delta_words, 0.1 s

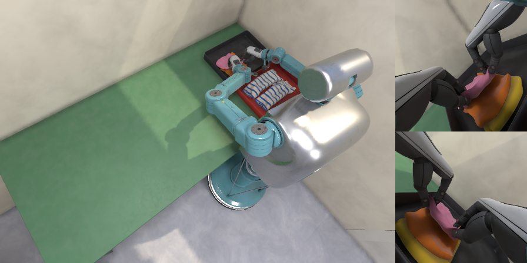R 423 1062 963, -33 93 15, -72 -35 60, 0, tips 15 35 125, 22 50 125, 4 49 126. L 346 1064 903, -2 93 38, 29 37 -88, 0, tips 16 -37 126, 24 -52 126, 4 -53 126. Base. Camera 1939, 12 91 39, 99 -13 0

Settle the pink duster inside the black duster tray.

R right 6 down 12 near 7 tipnear 1 tipright 1t501516494i498491496m500495497 L right 4 down 11 near 7 tipnear 1 tipright 1 close 1t501480493i497512495m500506497
